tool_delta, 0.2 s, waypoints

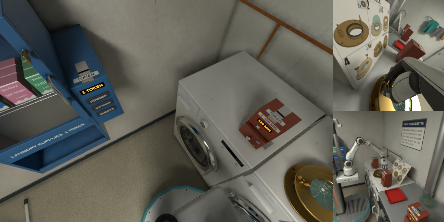R 686 646 85, 0 100 1, 45 1 -89, 9, tips 22 51 176, 34 81 179, 9 83 178, -14 57 87, -30 57 78. Base. Head 63 59. Camera 1570, 0 86 52, 100 0 0

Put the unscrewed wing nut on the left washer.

R500500496500500477491t501511497i499493498m500497499r500502494l499502495 B500500500
